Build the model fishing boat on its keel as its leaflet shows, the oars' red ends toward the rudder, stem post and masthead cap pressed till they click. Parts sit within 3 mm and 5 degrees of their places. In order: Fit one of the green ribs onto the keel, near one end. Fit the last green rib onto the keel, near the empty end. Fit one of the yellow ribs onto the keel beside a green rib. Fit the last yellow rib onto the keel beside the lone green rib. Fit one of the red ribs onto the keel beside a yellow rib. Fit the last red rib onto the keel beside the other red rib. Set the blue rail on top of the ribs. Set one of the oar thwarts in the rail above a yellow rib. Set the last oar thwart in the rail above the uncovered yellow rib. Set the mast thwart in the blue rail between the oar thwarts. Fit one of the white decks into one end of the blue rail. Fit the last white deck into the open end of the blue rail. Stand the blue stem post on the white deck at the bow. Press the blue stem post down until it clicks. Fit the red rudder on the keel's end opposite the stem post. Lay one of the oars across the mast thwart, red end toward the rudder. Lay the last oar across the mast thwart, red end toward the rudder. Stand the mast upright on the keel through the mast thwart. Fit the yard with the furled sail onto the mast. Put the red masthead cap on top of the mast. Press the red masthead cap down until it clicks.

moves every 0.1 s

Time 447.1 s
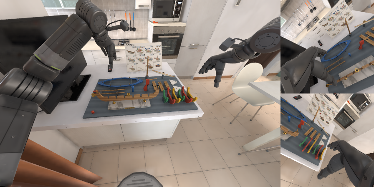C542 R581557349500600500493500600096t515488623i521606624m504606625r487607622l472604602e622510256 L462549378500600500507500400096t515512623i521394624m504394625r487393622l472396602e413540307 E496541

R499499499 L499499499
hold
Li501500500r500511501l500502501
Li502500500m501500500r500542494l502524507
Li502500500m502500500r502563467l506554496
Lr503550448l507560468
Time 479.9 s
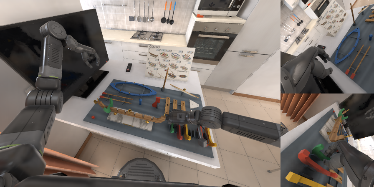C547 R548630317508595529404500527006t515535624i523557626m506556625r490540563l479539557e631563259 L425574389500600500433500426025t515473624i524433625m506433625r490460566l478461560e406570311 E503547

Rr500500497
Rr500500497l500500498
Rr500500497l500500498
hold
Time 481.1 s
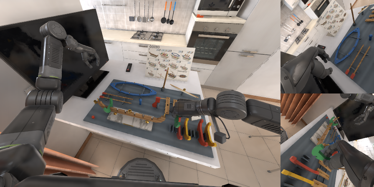C547 R547600314508595530404500527006t515535624i523556625m506556625r490542556l478542551e633555255 L425574389500600500433500426025t515473624i524433625m506433625r490460566l478461560e406570311 E503547

R498439498
R497447494
R491462494e497487513
R483479498e492491524
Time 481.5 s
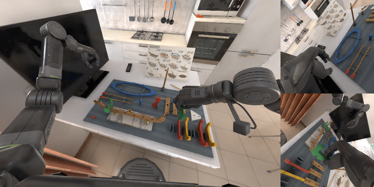C547 R544581313508595530404500527006t515535624i523556625m506556625r490542556l478542551e633549258 L425574389500600500433500426025t515473624i524433625m506433625r490460566l478461560e406570311 E503547

R472497504e486496536
R463510508
R457520513
R456530519
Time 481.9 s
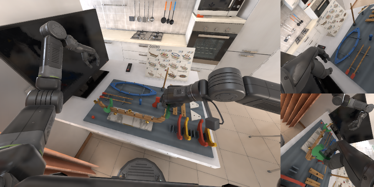C547 R530586317509595529404500527006t515535624i523556625m506556625r490542556l478542551e625549275 L425574389500600500433500426025t515473624i524433625m506433625r490460566l478461560e406570311 E503547

R461539522
R470545520
R481542514
R491531507t500509497i500496499r500501500
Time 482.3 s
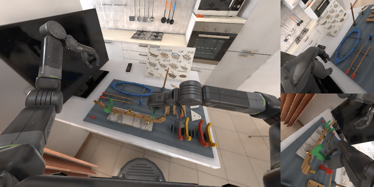C547 R519603325509595529404500527006t515535624i523556625m506556625r490542556l478542551e615559289 L425574388500600500433500426025t515473624i524433625m506433625r490460566l478461560e406570310 E503547

R498517503
R500507500
hold
hold
R501499499
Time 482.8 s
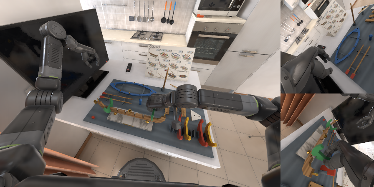C547 R518606326508595530404500527006t515535624i524556626m507556626r490543556l478542551e614562289 L425574389500600500433500426025t515473624i524433625m506433625r490460566l478461560e406570310 E503547

hold
hold
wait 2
R501501499500499501500
R501503499501498503500
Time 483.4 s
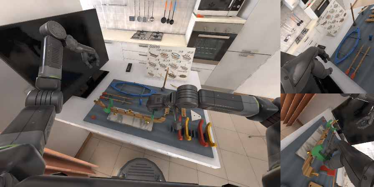C547 R518607326507595530403499526006t515535624i524556626m507556626r490543556l478542551e614562289 L425574389500600500433500426025t515473624i524433625m506433625r490460566l478461560e406570310 E503547

R501506499
R501508499
R501509500
R500509499
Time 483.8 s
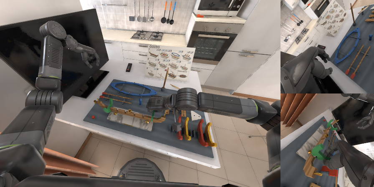C547 R518610326505595531403497525006t515535624i524556626m507556626r490543556l478542551e615564287 L425574389500600500433500426025t515473624i524433625m506433625r490460566l478461560e406570311 E503547

R500509499
R500509499
R501509499
R500509498e501503499
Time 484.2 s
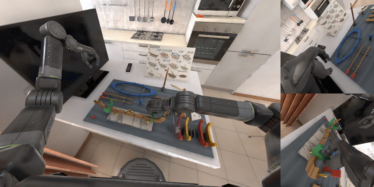C547 R518615326505595531403497525006t515535624i524556626m507556626r490543556l478542551e615567287 L425574389500600500433500426025t515473624i524433625m506433625r490460566l478461560e406570310 E503547

R500509498e500501500
R500507499e501503499
R501504499e500502499
hold
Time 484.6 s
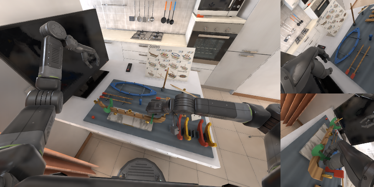C547 R518618326505595531403497525006t515535624i524556626m507556626r490543556l478542551e615568286 L425574389500600500433500426025t515473624i524433625m506433625r490460566l478461560e406570310 E503547

hold
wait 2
Rt500504499i499498499m500498499
Rt499500500i500499500m500499500
Rt500499500i500501500m500501500
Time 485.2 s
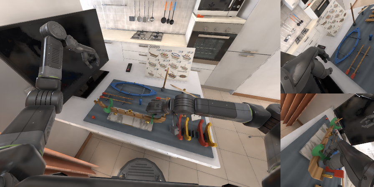C547 R518618326505595531403497525007t514535624i524557626m507556626r490543556l478542551e615568286 L425574389500600500433500426025t515473624i524433625m506433625r490460566l478461560e406570310 E503547

Rt500499500i500502500m500502500
Rt500498500i500503500m500503500
Rt500497500i500503500m500503500
Ri500504500m500504500r500499501l500499501
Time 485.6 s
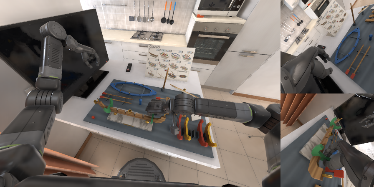C547 R518618326505595531403497525013t514532624i524560626m507560626r490543556l478542551e615568286 L425574389500600500433500426025t515473624i524433625m506433625r490460566l478461560e406570310 E503547

Rt501499500r500498504l500500503
Rl500499504
Rr500499507l501498506
R500495498
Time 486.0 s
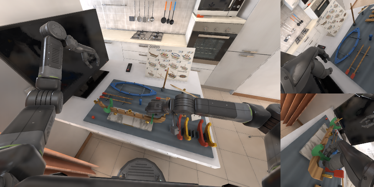C547 R518618326505595531403497525017t515531624i524563626m507562626r490541561l478541556e615568286 L425574389500600500433500426025t515473624i524433625m506433625r490460566l478461560e406570310 E503547

R500489496r500500504l500500502
R500476492r500500502l500500501
R499461486l500500501
R505454483r500500501
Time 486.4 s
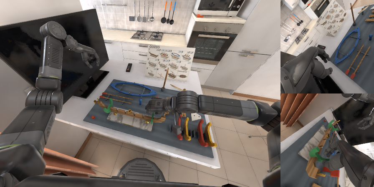C547 R518609323505595531403497525017t515531624i524563626m507562626r490540565l478540558e615564287 L425574389500600500433500426025t515473624i524433625m506433625r490460566l478461560e406570310 E503547

R515455482
R531467485l501499501
R547482489
R562497491
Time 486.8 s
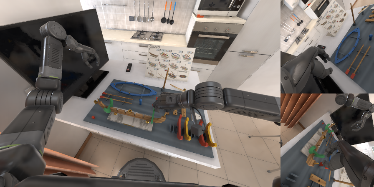C547 R529595317505595531403497525017t515531624i524563626m507562626r490540566l479539560e625555276 L425574389500600500433500426025t515473624i524433625m506433625r490460566l478461560e406570310 E503547

R572505488499500499500
R575508482
R572509475499501499500
R568509471
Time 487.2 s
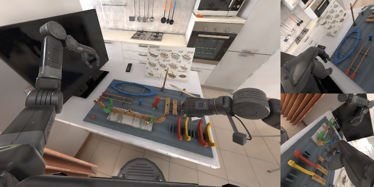C547 R558598310506595530403498526017t515531624i524563626m507562626r490540566l479539560e636550239 L425574389500600500433500426025t515473624i524433625m506433625r490460566l478461560e405570311 E503547

R564509469e496484418
R562513473500500498500
R558519480
R551530490
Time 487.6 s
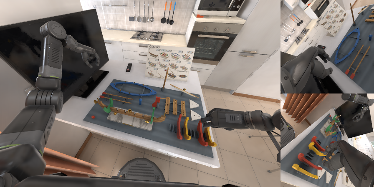C547 R584603300507595531404499527017t515531624i524563626m507562626r490540566l479539560e633544212 L425574389500600500433500426025t515473624i524433625m506433625r490460566l478461560e406570311 E503547

R539539500
R525539505499500499500
R512529506
R503516504
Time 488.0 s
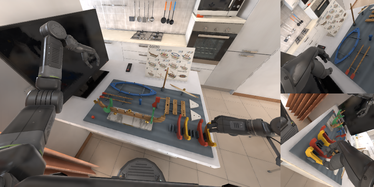C547 R595618300508595530404499527017t515531624i524563626m507562626r490540566l479539560e633544213 L425574389500600500433500426025t515473624i524433625m506433625r490460566l478461560e405570311 E503547

hold
hold
hold
hold
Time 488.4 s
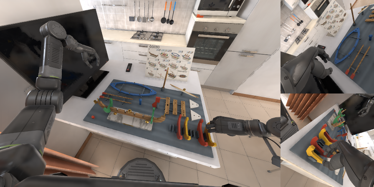C547 R596620301508595530404500527017t515531624i524563626m507562626r490540566l479539560e633544214 L425574389500600500433500426025t515473624i524433625m506433625r490460566l478461560e406570311 E503547

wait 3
R499499500
hold
hold
R499499500
hold
hold
R499505501
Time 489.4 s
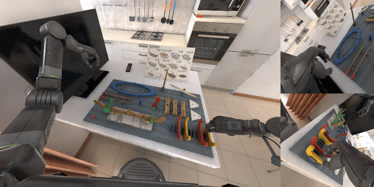C547 R595620301508595530404500527017t515531624i524563626m507562626r490540566l479539560e633544214 L425574389500600500433500426025t515473624i524433625m506433625r490460566l478461560e406570311 E503547

R499512503
R500517504500500499500
R501519505
R501518505
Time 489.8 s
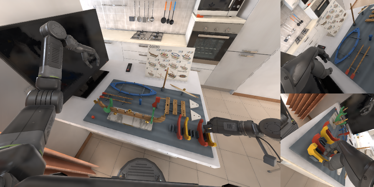C547 R596626303509595530404501527017t515531624i524563626m507562626r490540566l479539560e634546219 L425574389500600500433500426025t515473624i524433625m506433625r490460566l478461560e406570311 E503547

R501515505
R500508502
hold
hold
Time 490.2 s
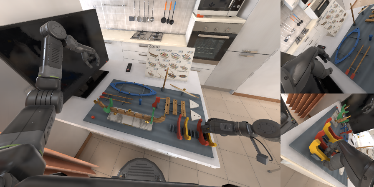C547 R596630304509595530404501527016t515531624i524563626m507562626r490540566l479539560e635547222 L425574389500600500433500426025t515473624i524433625m506433625r490460566l478461560e405570311 E503547

R499499499t500503500i500496500m500496500
Rt500505500i500494500m500494500
Rt500505500i499493500m500494500
Rt500505500i499493499m500494499
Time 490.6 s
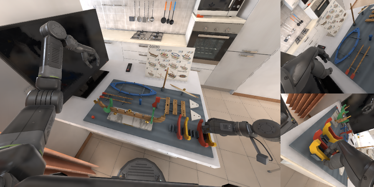C547 R596631304509595530404501527008t515534625i524558626m507557626r490540566l479539560e635547222 L425574389500600500433500426025t515473624i524433625m506433625r490460566l478461560e406570311 E503547

Rt500501499i500497499m500498499
Rt500506498i500497499m499497499r500500499l500500499
Rt501511496i499496498m499496498r500500497l500500497
Rl501500497
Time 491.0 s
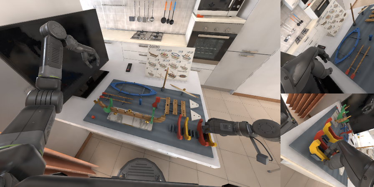C547 R596631304509595530404501527006t515535624i524556626m506556626r490540565l479539558e635547222 L425574389500600500433500426025t515473624i524433625m506433625r490460566l478461560e406570311 E503547

Rt501510497r500500497
Rr500500497l501501497
Ri499495499
Rr500500497l500500498
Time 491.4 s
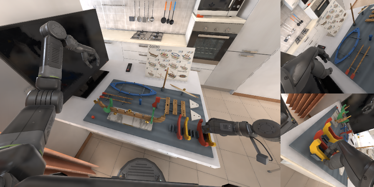C547 R596631304509595530404501527006t515535624i524556626m506556626r490540561l479540555e635547222 L425574389500600500433500426025t515473624i524433625m506433625r490460566l478461560e405570311 E503547

Rr500500497l500500498
hold
R499498499
R499493497i499495498r499501498l500501499
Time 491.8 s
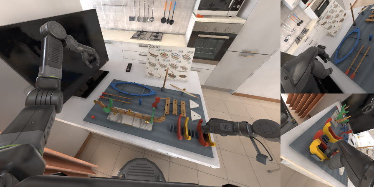C547 R596630304509595530404501527006t515535624i524556626m506556626r491540558l479540553e635547222 L425574389500600500433500426025t515473624i524433625m506433625r490460566l478461560e406570311 E503547

R498485495
R497471491
R496460487r500501499l500501499e494495471
R493457487
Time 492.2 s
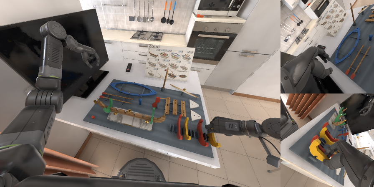C547 R595620301509595530404501527006t515535624i524556626m506556626r490541557l478541552e633545214 L425574389500600500433500426025t515473624i524433625m506433625r490460566l478461560e405570311 E503547

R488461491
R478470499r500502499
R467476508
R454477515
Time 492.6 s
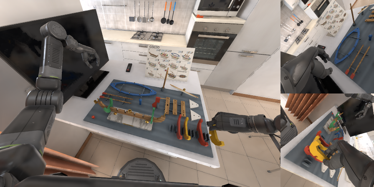C547 R587608300509595530404501527006t515535624i524556626m506556626r490543556l478542551e633544212 L425574389500600500433500426025t515473624i524433625m506433625r490460566l478461560e406570311 E503547

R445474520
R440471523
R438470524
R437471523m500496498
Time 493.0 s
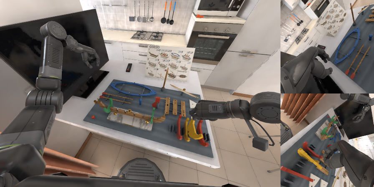C547 R564597309509595530404501526000t516542622i523553625m506553624r490543556l478542551e636549235 L425574389500600500433500426025t515473624i524433625m506433625r490460566l478461560e406570311 E503547

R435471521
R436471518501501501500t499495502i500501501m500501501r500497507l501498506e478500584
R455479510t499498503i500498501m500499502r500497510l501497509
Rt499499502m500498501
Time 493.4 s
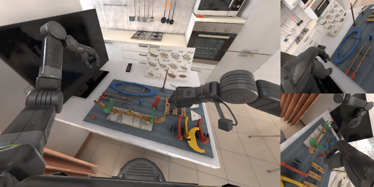C547 R540586317509595530404501527000t515539624i523553626m506553625r490540562l479539556e630550266 L425574389500600500433500426025t515473624i524433625m506433625r490460566l478461560e406570310 E503547

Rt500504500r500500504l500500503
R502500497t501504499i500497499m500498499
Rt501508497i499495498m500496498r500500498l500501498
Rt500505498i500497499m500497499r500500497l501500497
